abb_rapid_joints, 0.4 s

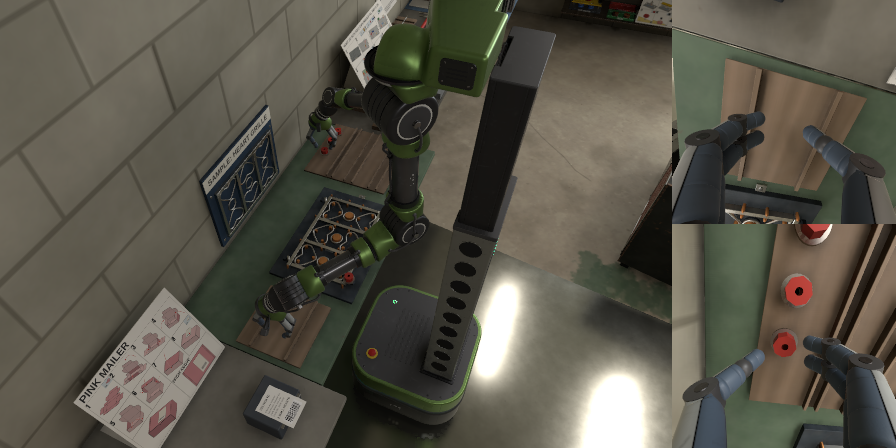R joints 20 18 52 32 -44 124, 570 -357 853, -6 -1 -100, -95 -31 6, 42, tips 0 -30 146, 12 29 147, -12 29 146. L joints 51 -12 91 33 -52 125, 334 459 879, 0 0 -100, 99 17 0, 41, tips 0 30 145, 12 -29 147, -12 -29 147. Torso joints 833. Base. Camera -174 1029 2211, 29 -58 -76, -91 -42 -4
T_ROB_R: MoveAbsJ [19.5,18.4,51.5,31.7,-44.3,124.4], vmax, fine, tool0;
T_ROB_R: g_MoveTo 42.4;
T_ROB_R: Set_thumb [0.0,-30.3,145.5];
T_ROB_R: Set_index [11.5,29.0,146.7];
T_ROB_R: Set_middle [-11.5,29.4,146.3];
T_ROB_L: MoveAbsJ [51.0,-11.8,91.1,32.7,-51.7,124.6], vmax, fine, tool0;
T_ROB_L: g_MoveTo 41.4;
T_ROB_L: Set_thumb [0.0,29.5,145.1];
T_ROB_L: Set_index [11.5,-28.8,146.9];
T_ROB_L: Set_middle [-11.5,-29.1,146.6];
Set_torso [833.4];
Set_base [0.0,0.0,0.0];

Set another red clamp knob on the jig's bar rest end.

T_ROB_R: MoveAbsJ [19.7,19.7,47.6,34.0,-43.2,120.1], vmax, fine, tool0;
T_ROB_R: g_MoveTo 41.6;
T_ROB_R: Set_thumb [0.0,-30.1,145.5];
T_ROB_R: Set_index [11.5,29.3,146.3];
T_ROB_R: Set_middle [-11.5,29.4,146.2];
T_ROB_L: g_MoveTo 41.5;
T_ROB_L: Set_thumb [0.0,28.8,145.1];
T_ROB_L: Set_index [11.5,-28.3,147.0];
T_ROB_L: Set_middle [-11.5,-28.6,146.5];
Set_base [0.0,0.1,0.0];
